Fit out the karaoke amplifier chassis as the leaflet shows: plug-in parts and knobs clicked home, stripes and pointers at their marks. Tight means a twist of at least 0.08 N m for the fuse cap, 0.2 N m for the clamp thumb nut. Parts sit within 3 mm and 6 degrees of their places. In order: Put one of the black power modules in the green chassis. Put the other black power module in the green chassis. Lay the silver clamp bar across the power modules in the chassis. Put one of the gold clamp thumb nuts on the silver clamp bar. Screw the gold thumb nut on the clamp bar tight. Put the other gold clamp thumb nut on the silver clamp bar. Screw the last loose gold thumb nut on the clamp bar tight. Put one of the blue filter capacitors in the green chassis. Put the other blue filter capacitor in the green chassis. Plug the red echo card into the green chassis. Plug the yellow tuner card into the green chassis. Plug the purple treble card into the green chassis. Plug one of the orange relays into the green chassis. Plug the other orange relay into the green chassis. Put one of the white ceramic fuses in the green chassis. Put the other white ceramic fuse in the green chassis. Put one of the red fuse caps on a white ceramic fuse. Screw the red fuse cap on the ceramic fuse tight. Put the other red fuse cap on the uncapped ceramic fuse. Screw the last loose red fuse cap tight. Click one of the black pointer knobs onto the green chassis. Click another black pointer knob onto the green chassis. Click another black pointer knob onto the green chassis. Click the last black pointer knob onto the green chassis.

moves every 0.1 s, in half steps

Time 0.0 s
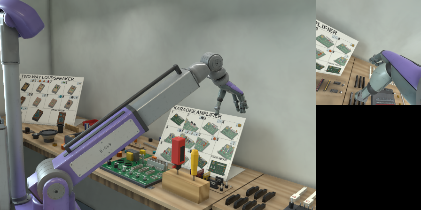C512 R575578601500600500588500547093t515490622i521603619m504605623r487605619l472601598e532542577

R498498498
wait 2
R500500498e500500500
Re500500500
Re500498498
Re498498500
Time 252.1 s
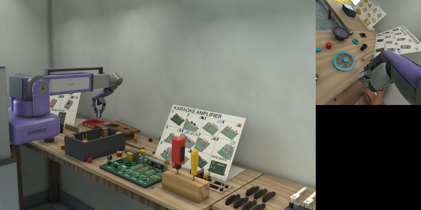C512 R417621774500600500409500542022t515527622i524563623m506564622r492528565l483531557e428570747

R572486403500520498500
R570490400498520498500
R568494398498520500500
R566498396498520500500
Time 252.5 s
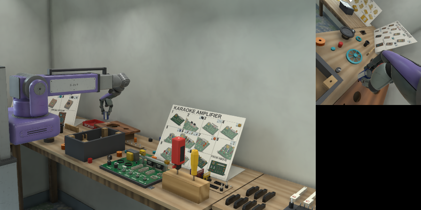C512 R430620754500600501416499555022t515527622i523563623m506564622r492528564l483531556e437569726

R564500396498520500500
R562500394498520498500
R560500394498520498500
R558500392498520500500
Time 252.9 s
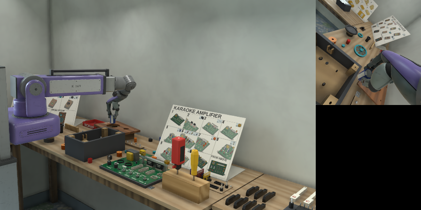C512 R442620733500600500425500567022t515527622i523563623m506564622r492528564l483531556e444568705

R558500392498520500500
R556500392498520500500
R556500392498520498500
R554500390498520500500
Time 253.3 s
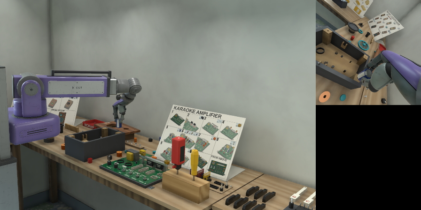C512 R453620711500600500436500576022t515527622i523563623m506564622r492528564l483531556e450568685

R550502388498520500500
R546502386498520500500
R542504385496518498500
R538506385496518500500
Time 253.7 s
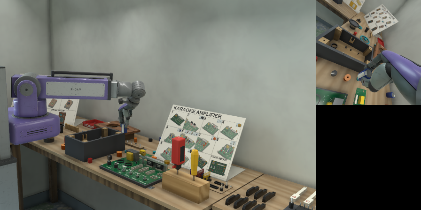C512 R462620688500600500447500585022t515527622i523563623m506564622r492528564l483531556e455569665

R534512385498520500500
R530518385498520500500
R526528385498520500500
R522540389498520500500
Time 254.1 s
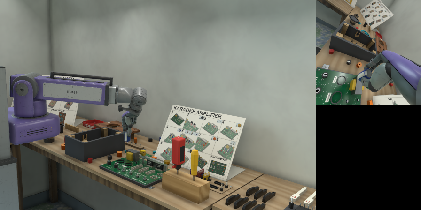C512 R468624665499600500460499592022t515527622i523563623m506564622r492528564l483531556e457572644

R518558403496520500500
R515576420496518498500
R510584444498516500500
R505578472498512500500
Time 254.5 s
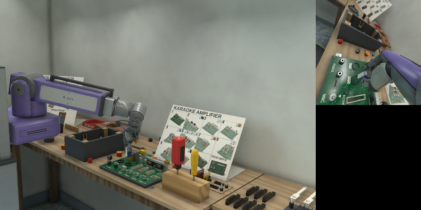C512 R470639651499600500471500596022t515527622i523563623m506564622r492528564l483531556e458583630

R500556492
R500528498
R500510500
hold
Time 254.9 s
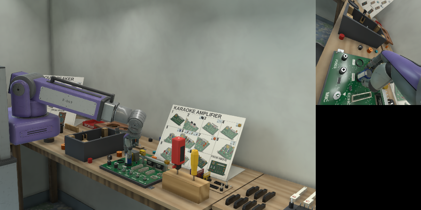C512 R470645650499600499473501596022t515527622i523563623m506564622r492528564l483531556e458589629

hold
R500500500
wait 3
Rt502526490i498487496m499487494r499501498
hold
Rt502522492i499488497m500489495
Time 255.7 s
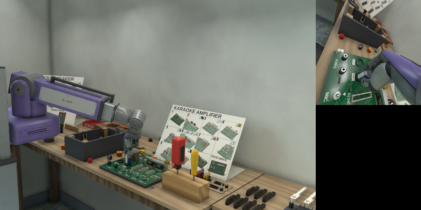C512 R470645650500600499473501596022t515527622i523563623m505564622r492529564l483531556e458589629

Rt501518494i499491498m501491496
hold
hold
R498500502
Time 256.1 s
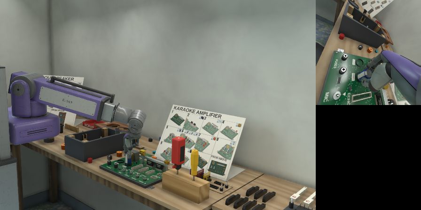C512 R470645650500600499473501596022t515527622i524563623m506565622r492529564l483531556e458589629

hold
hold
hold
R498500502500506500500
R498502502502510500500
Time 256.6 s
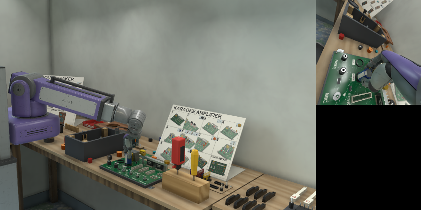C512 R470646651499600499474501597022t515527622i524563623m506565622r492529564l483531556e457589629

R498504502
R498506500
R498506500
R500508500
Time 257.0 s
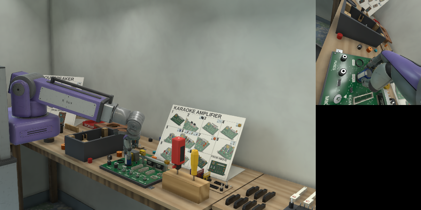C512 R470647651499600500477500597022t515527622i524563623m506565622r492529564l483531556e456590629

Rt502518495m499490496
hold
hold
R498502500
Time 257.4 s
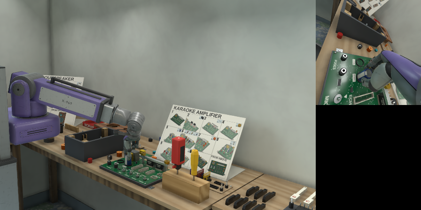C512 R470648651499600500477500597022t515527622i524563623m505564622r492529564l483531556e456591629

hold
R500502500
Rt503519493i498490497m500490496
Rt502518494i498491498
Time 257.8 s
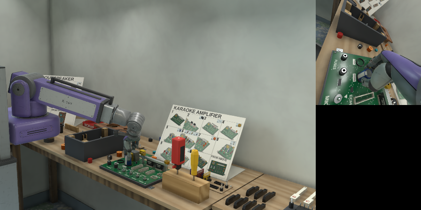C512 R470648651499600500477500597022t515527622i524563623m505564622r492529564l483531556e456591629

Rt503521493i498490498m500489496
Ri498489497
R500502500t502523492i498487497m500488495
R500506500t502524491m500487495
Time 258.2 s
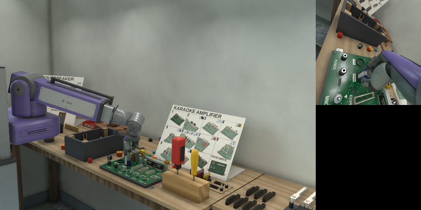C512 R470648651499600500477500597022t516527622i524563623m505564622r492529564l483531556e456591629

R500510500t502526490i498486496m500487494
R500514500i498487496
R500516500
R500520500
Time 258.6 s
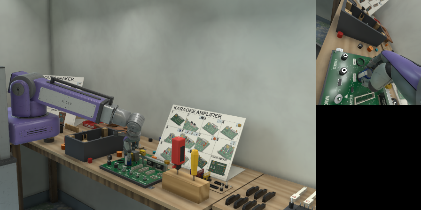C512 R470649651500600500477500597021t515527622i524562623m505563622r492529564l483531556e456592629

Rm500489496
R500518500
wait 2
R500508500t501514496i498494498m500494498r500500499
R500500500t500499500i499500500m500499500r500500501l499500500
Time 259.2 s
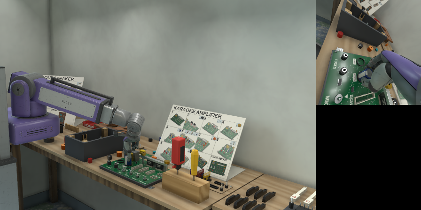C512 R470649651500600500477500597022t515526621i524562622m505564622r492529564l483531556e456592629

R500498502i500501500m500501500r499500500l499500500
R500496500r500500499l501500500
R500494500t500500499m500501500r500500499l501500500
R500488500i500501500m500501500
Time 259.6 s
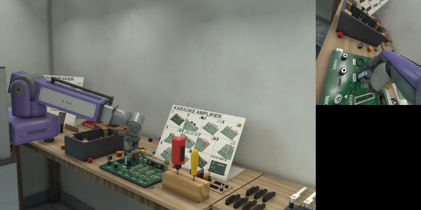C512 R470648651499600500477500597026t515524621i525564623m505566622r492529564l483531556e456592629

R500468502500502500500t500496500i500505500m500505500r500500501l500500501
R502448506500504500500t500492500i500513500m501509500r500501507l500499505
R509436530500508500500t500494501i500511500r500501506l500500509
R518436561500512500500t500498501i499507500m501505501l500501510
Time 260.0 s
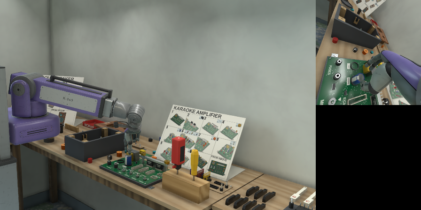C512 R471638655500600500481500598042t515517622i525575623m506574622r492529570l483531562e456584630

R521450589500514500500r499501507l500501505
R518470601500516500500m500502500r499501507
R514484611502516500500m500501500r499500504l500501502
R512492613502516500500r500501503l500501505
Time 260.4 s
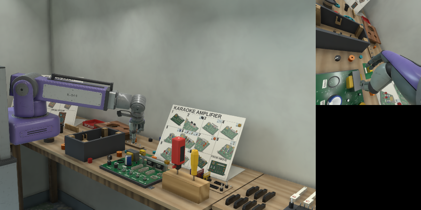C512 R475632675499600499491501600043t515519622i524576623m506576623r491530576l482532566e457578645

R510496614502518500500l500501505
R506500614502518498500l500501502
R502500612502518498500l500500502
R500500612502516498500
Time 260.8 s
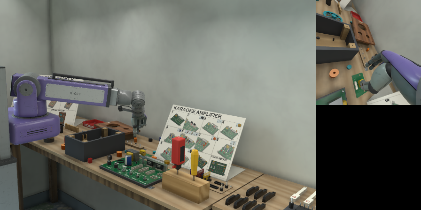C512 R476631698499600499503501600043t515519622i524576623m506576623r491531578l482532570e455578663

R502500606502516500500
R505500596502514500500
R504500560
R501500522502504498500
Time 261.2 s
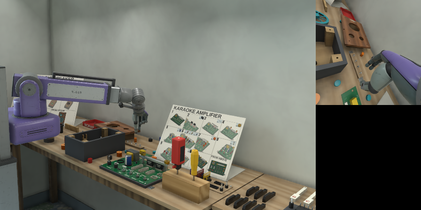C512 R477631714499600499510501599043t515519622i524576623m506576623r492531579l482532571e455578677

hold
hold
R500500500
B499497500
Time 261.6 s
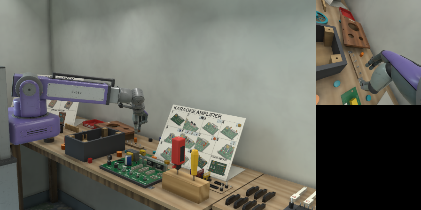C512 R477632714499600500511500599043t515519622i524576623m506576623r492531579l482532571e454578677

B498490500
B495478500
B493467500
B490457500
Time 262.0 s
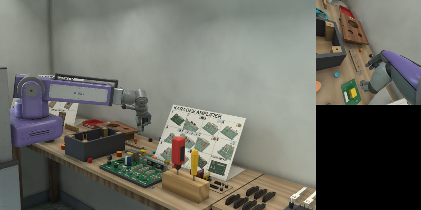C512 R483632705499600500511500599043t515519622i524576623m506576623r492531579l482532571e459578670

B489448501
B487441501
B486438501
B485435500
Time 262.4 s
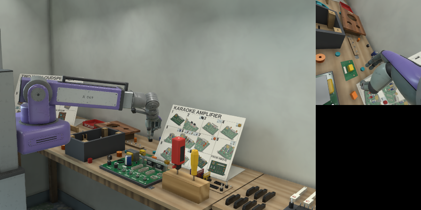C512 R497632684499600500511500599043t515519622i524576623m506576623r492531579l482532571e472578650

B486435500
B486437501
B487442501
B489448500
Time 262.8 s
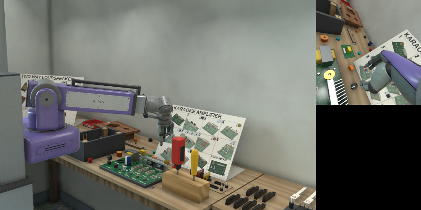C512 R511632662499600500511500599043t515519622i524576623m506576623r492531579l482532571e487578628

B491457500
B493467501
B495479501
B498490500
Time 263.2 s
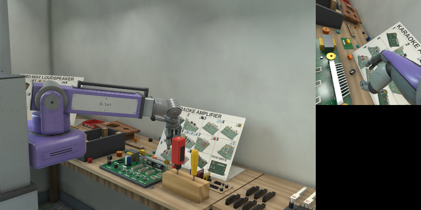C512 R518632652499600500511500599043t515519622i524576623m506576623r492531579l482532571e495578616

hold
hold
hold
hold
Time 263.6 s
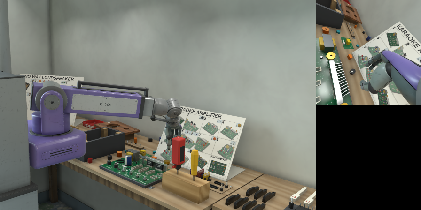C512 R518632652499600500511500599043t515519622i524576623m506576623r492531579l482532571e496578615

R496480514500510500500
R493464536500522502500
R490464568502532504500
R487474594502538504500
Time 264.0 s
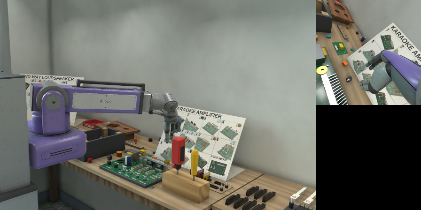C512 R517626661497600500527500596043t515519622i524576623m506576623r492531579l482532571e492574621

R478486607502540504500
R466492607502540502500
R452496600504540502500
R441498596504542502500
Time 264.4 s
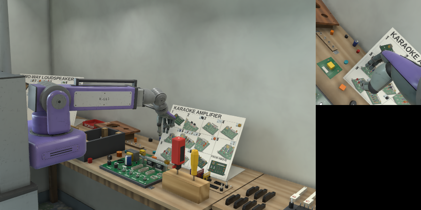C512 R511625680495600501549501587043t515519622i524576623m506576623r492531579l482532571e482573639

R435498596504544502500
R436498598504546502500
R439498596506552502500
R445500594506558502500
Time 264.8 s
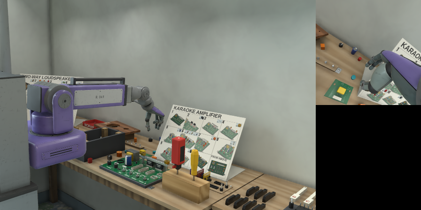C512 R497625702495600506578500563043t515519622i524576623m506576623r492531579l482532571e467573657

R457498585508564502500
R477498577508568502500
R511502578508566502500
R541506588506560502500
